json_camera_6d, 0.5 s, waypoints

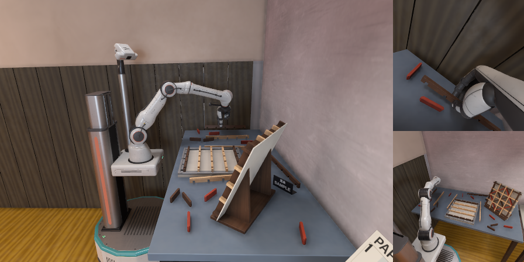R 195 -50 1776, 3 93 36, 0 -36 93, 4, tips 21 53 176, 33 79 178, 9 79 178, -14 58 83, -30 58 76. Base. Camera 554, -3 -96 -29
{"arm": {"position": [0.195, -0.050, 1.776], "rotation": [-0.999, 0.031, 0.012, 0.000, -0.364, 0.932], "gripper": 0.004, "thumb": [0.021, 0.053, 0.176], "index": [0.033, 0.079, 0.178], "middle": [0.009, 0.079, 0.178], "ring": [-0.014, 0.058, 0.083], "little": [-0.030, 0.058, 0.076]}, "base": [0.000, 0.000, 0.000]}

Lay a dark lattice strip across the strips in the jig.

{"arm": {"position": [0.152, -0.013, 1.659], "rotation": [-1.000, 0.016, 0.019, 0.012, -0.361, 0.932], "gripper": 0.000, "thumb": [0.024, 0.079, 0.166], "index": [0.031, 0.066, 0.173], "middle": [0.008, 0.065, 0.172], "ring": [-0.014, 0.060, 0.080], "little": [-0.031, 0.060, 0.073]}, "base": [0.000, 0.000, 0.000]}
